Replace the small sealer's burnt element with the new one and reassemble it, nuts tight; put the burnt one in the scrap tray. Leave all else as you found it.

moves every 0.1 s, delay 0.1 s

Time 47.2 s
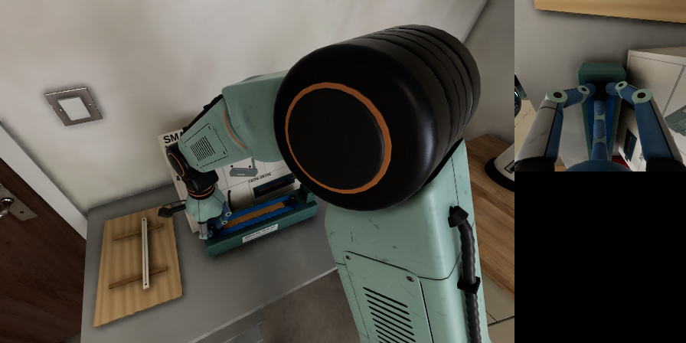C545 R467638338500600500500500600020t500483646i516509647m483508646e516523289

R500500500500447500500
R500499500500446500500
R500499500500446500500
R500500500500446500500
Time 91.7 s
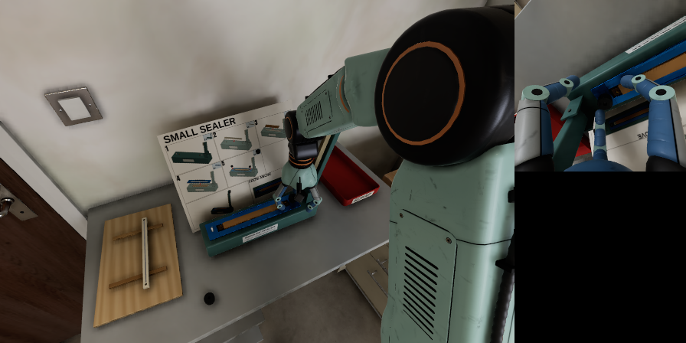C545 R525637359503600496422505562068t500458647i536521647m463521646e536521294

R498500506502505498500t500506499i495497499m504498500
R498500506502506498500t500506499i495497499m504498500
R499500505503507498500t500506500i495497500m504498500
R499501504503508498500m504498500
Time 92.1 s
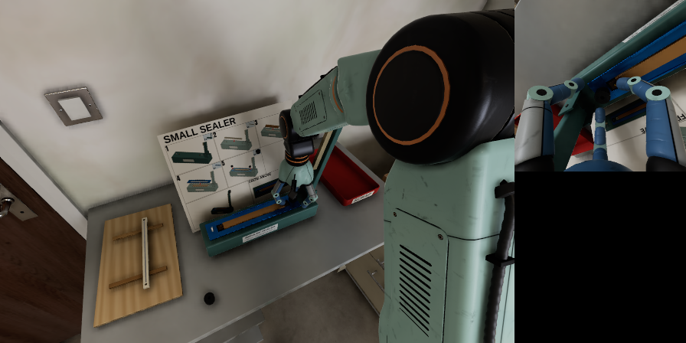C545 R525637362506600498428506569055t500466646i530518646m467519647e535522296

R499501503502507498500t500504500i496498500m504498500
R499501502502506498500t500505500i496497500m504498500
R499501501502505498500t500505500i496497500m504498500
R500501500502503498500t500505500i496498500m504497500
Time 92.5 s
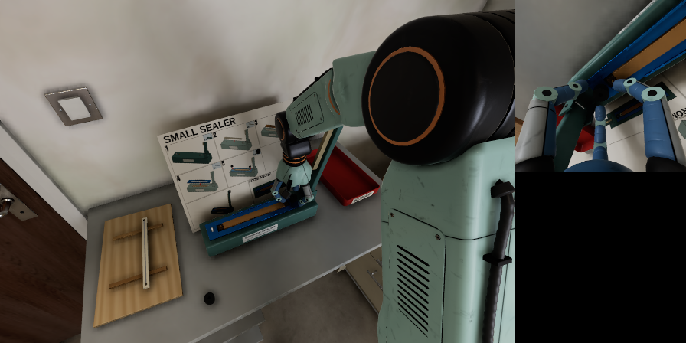C545 R525638363509600501435505576044t500472647i526515647m472516647e534522296

R500501500501502499500t500505500i496498500m504497500
Rt500505500i500500499m504498500
R500500500t500505500i501500500m504498500
Rt500505500i502501500m504498500
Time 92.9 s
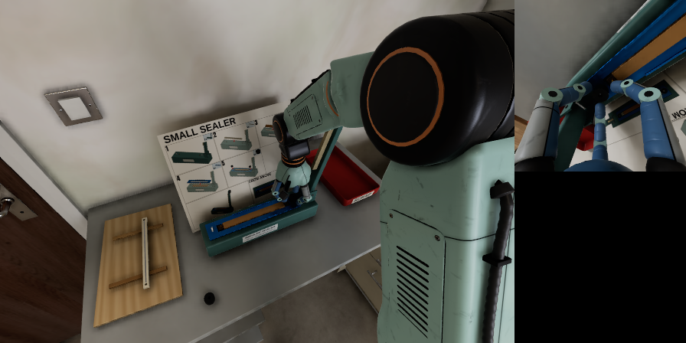C545 R525638363511599502437505578034t500478647i523513646m476514646e534522296

Rt500505500m504498500
Rt500505500m504498500
Rt500500499m504498500
Rt500499499m504497500
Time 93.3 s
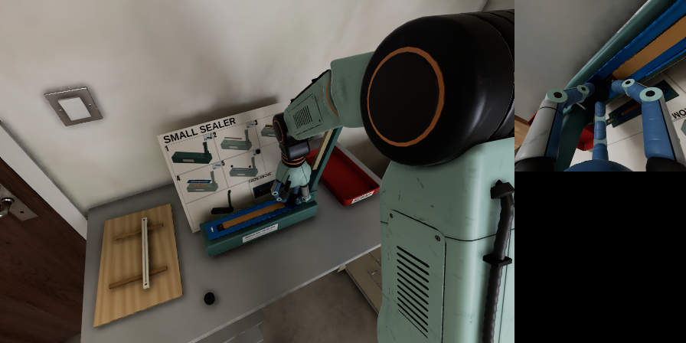C545 R525638363511599502437505578029t500482647i524514646m481511647e534522296

Rm504497500
Rm504497500
Rm505497500
Rt500503499i496498499m504498498
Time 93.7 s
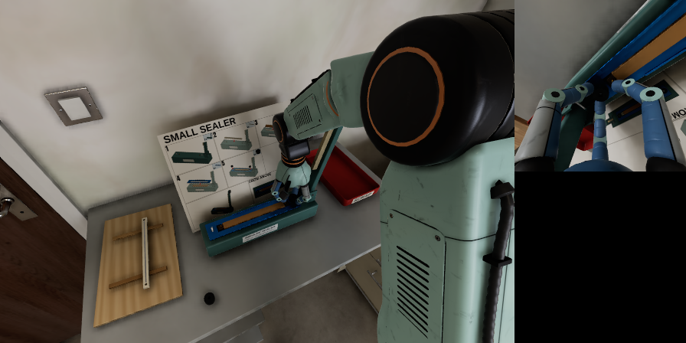C545 R524638363511599502437505578028t500480646i524514646m484509647e534522296

R500500500500499500500t500506498i494496498m506497496
R500500499500492500500
R500499499500485500500i496497499m505496497
R499499499500483500500t500506498i496498499m506495497
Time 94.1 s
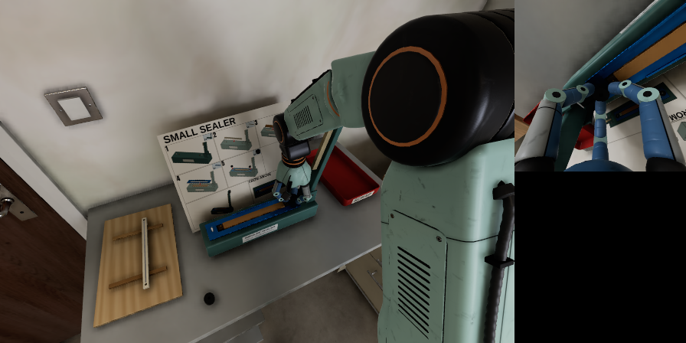C545 R525638363510599503431505572021t500482646i519511645m486509646e534522295

R499500500500482500500t500506497i496498498m507494496
R500500500500482500500t500508497i495497498m509493496
R500499499500482500500t500509496i494497497m510492494
R500499499500482500500t500507497i496498498m509493495
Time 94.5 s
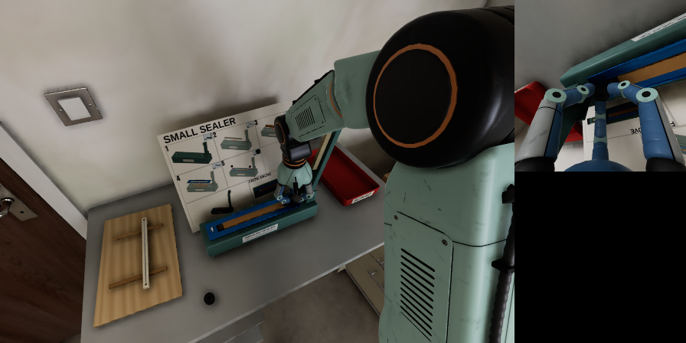C545 R525638363510599505416505553020t500483646i518510644m486509646e534521294

R500499500500483500500i496497498
R500498500499489500500t500508497i495496498m510492495
R500497500t500507497i496498498m507493496
R500496500
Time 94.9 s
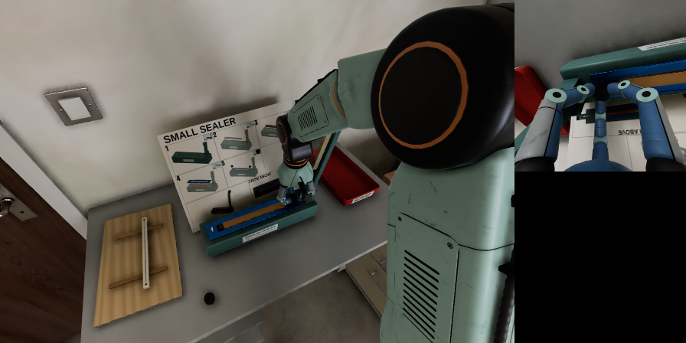C545 R525637363508599507405506532020t500483646i518510644m487508646e535520293

R500495499
R500494499
R500495500
R500497501
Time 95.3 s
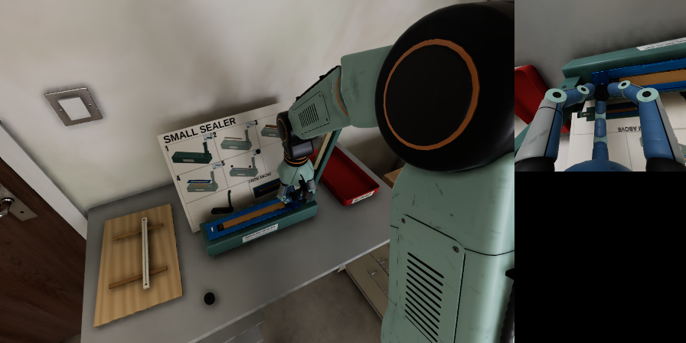C545 R525635363508599507406506532020t500483646i518510644m486508646e535520292

hold
hold
hold
R502494493500502500500
R506490485500504500500
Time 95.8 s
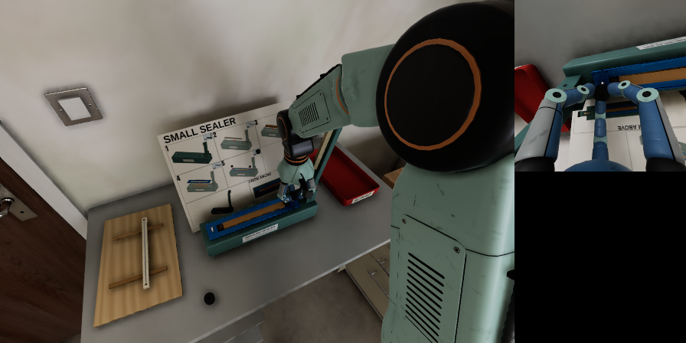C545 R525634363508599506406506532020t500483646i518510644m486508646e535520292

R514494472500508500500
R523501463500512500500
R534506466500514500500i496497499m506492496
R543509476500516500500
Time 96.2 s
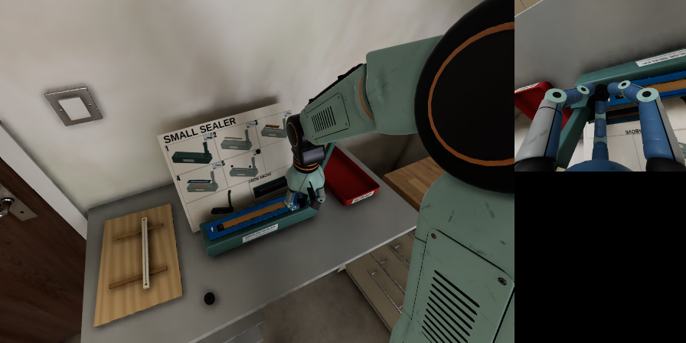C545 R531632352509599506410505543020t500483646i518510644m486508646e538515282

R548511492500516500500t500508496i494496497m508491495
R550512505499516499500t500510495i493495496m510491494
R550513512499516499500i492495496
R550514516500516499500i493495497
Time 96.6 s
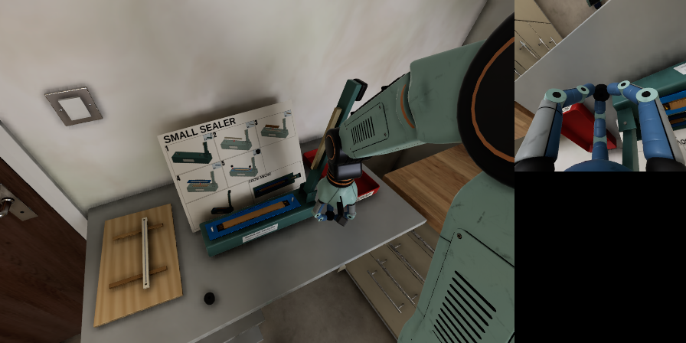C545 R551637347509599504423505564019t500483646i517510644m486508646e543515282

R549514516500515499500
R549513516500515499500m510490494
R550513516500515499500
R549513516500515499500
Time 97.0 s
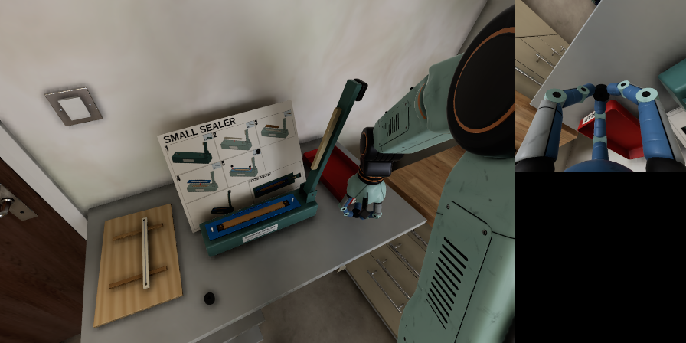C545 R573643353510600501441505580019t500483646i517510644m486508646e550519293

R543515514500513499500
R534517511501510499500
R519519507501506499500
R507518503
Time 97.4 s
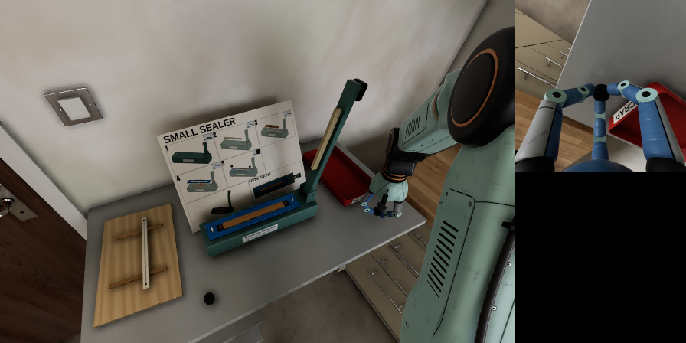C545 R591649358510600499457505590019t500483646i517510644m486507646e559526302

R502512501t500508496i495496497m508492495
Rt500507497i497497498m506493496
hold
Ri497497499
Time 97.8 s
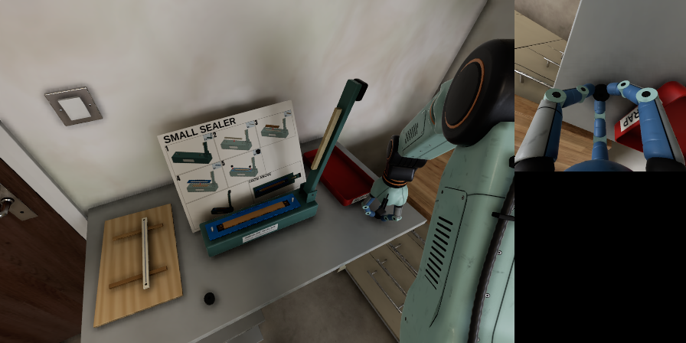C545 R593654359510599499459505591020t500483646i518510644m486507646e561529306

hold
R500502500
R500504500
R500505500
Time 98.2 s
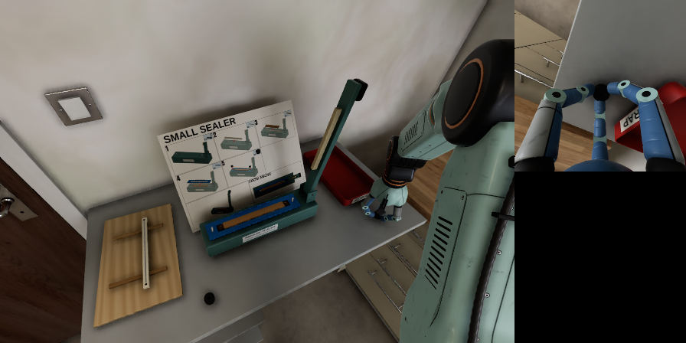C545 R593655359511599499459505591020t500483646i518510645m486507646e561529306

R500504500
R500504500
R500500500t500509496i495496497m508492495
hold
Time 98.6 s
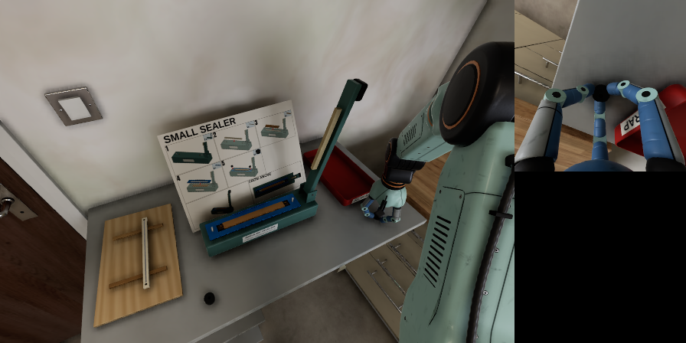C545 R593656359511599499459505591020t500483646i518510644m486507646e561530307

hold
hold
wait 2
Rt500505498i497498499m504495498
Rt500501500i499500500m500499500
